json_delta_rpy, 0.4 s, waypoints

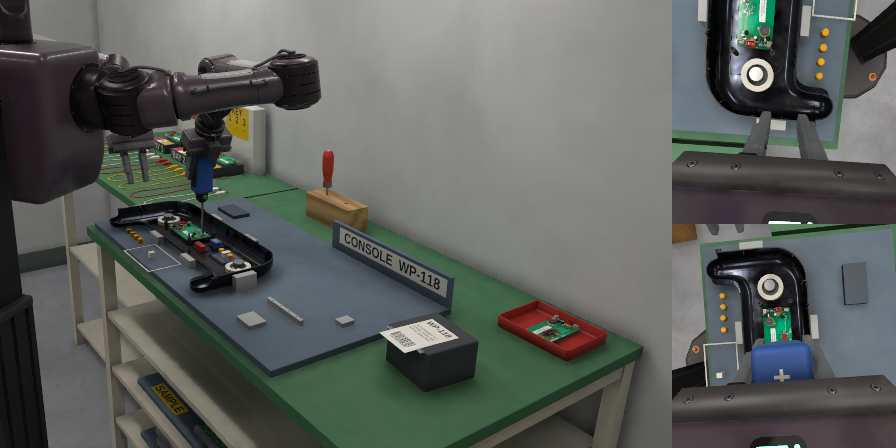R 457 -159 185, 24 34 -91, 82 -58 0, 42. L 507 43 130, -20 -28 -94, -81 58 0, 30. Base. Camera -1024 -943 664, 90 26 -34, 29 -95 4

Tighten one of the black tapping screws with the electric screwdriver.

{"right": {"position": {"x": -1.6, "y": 0.2, "z": 8.0}, "rotation": {"roll": 0.0, "pitch": -0.1, "yaw": 1.0}, "grip": 0.29}, "left": {"position": {"x": -0.8, "y": 0.1, "z": 0.1}}, "base": {"forward": -0.1, "left": -0.2, "turn_left": 0.0}}
